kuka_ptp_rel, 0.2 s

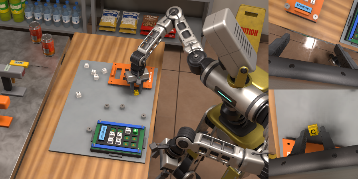R joints 64 116 -86 129 -93 68 -55, 213 -453 42, 0 0 -100, 93 -36 0, 34. L joints 108 30 -94 88 -83 72 -160, 540 64 234, 33 -27 -90, -64 -77 0, 110. Torso joints 414. Base. Camera 1146 654 1472, -45 -55 -70, -79 61 3

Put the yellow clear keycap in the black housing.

R: PTP_REL {A1 -0.55, A2 -0.59, A3 -1.02, A4 -0.35, A5 -0.85, A6 -1.24, A7 -0.17}
R: GRIP(0.0)
